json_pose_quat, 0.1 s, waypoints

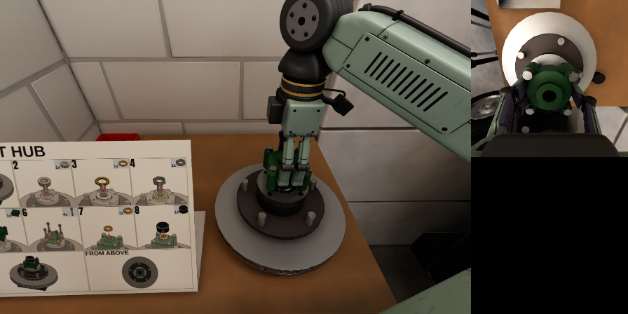R 569 -73 199, 0 0 -100, 100 8 0, 71. Base. Camera 241 5 488, 76 5 -65, 7 -100 0
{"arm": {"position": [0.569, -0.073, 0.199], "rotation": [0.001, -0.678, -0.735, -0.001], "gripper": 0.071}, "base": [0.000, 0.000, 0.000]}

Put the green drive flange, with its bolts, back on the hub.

{"arm": {"position": [0.568, -0.073, 0.196], "rotation": [0.001, -0.678, -0.735, 0.000], "gripper": 0.057}}
